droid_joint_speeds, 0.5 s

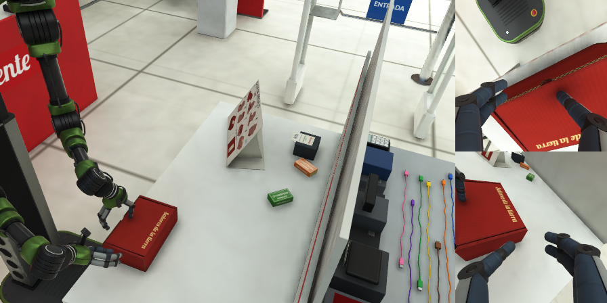R joints 19 5 87 45 -108 -12, 552 -191 168, 60 59 -53, 80 -43 42, 47, tips 0 -34 146, 12 30 147, -12 29 147. L joints -40 7 87 -37 -93 -87, 451 -14 103, 1 -8 -100, 58 81 -6, 78, tips 0 50 145, 12 -46 146, -12 -46 147. Torso joints 770. Base. Camera 1097 -774 1261, -22 73 -65, 94 33 6

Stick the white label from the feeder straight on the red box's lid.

[0.00, 0.00, 0.00, 0.00, 0.00, 0.00, 0.65, 0.000, 0.003, 0.000, 0.000, 0.000, 0.000, 0.000, 0.000, 0.000, 0.00, 0.01, 0.32, -0.03, -0.27, -0.19, 0.40, 0.000, -0.002, 0.000, 0.000, 0.000, 0.000, 0.000, 0.000, 0.000, 0.000, 0.000, 0.000, 0.000]
